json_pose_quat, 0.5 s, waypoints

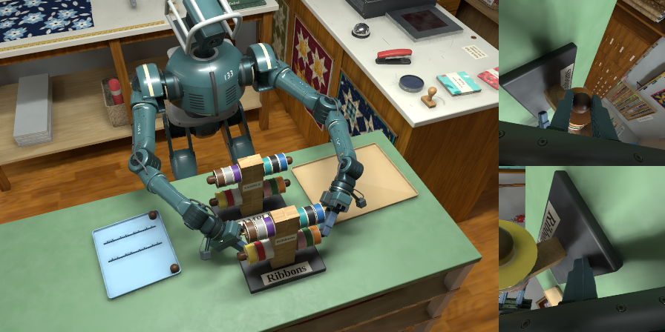R 700 -51 33, 37 66 -65, -32 -57 -76, 0. L 746 163 105, 59 -64 -49, 64 -1 77, 25. Base. Camera 1421 -281 1219, -65 21 -73, 31 95 -1
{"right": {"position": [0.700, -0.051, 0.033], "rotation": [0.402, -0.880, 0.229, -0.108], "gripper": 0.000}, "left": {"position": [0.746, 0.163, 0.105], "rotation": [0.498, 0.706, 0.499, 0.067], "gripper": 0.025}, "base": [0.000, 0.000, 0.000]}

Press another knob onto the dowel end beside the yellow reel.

{"right": {"position": [0.702, -0.048, 0.011], "rotation": [0.390, -0.885, 0.232, -0.105]}, "left": {"position": [0.747, 0.159, 0.102], "rotation": [0.500, 0.704, 0.500, 0.065], "gripper": 0.015}}
